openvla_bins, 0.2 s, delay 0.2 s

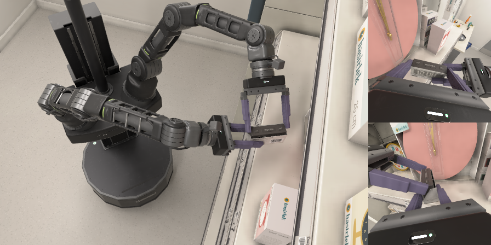R 218 44 944, 94 5 33, 13 85 -51, 40. L 245 11 919, 10 99 7, -99 11 -7, 104. Camera 2115, 0 -51 -86

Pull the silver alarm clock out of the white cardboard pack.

128 128 128 128 128 128 87 128 122 118 128 128 128 220
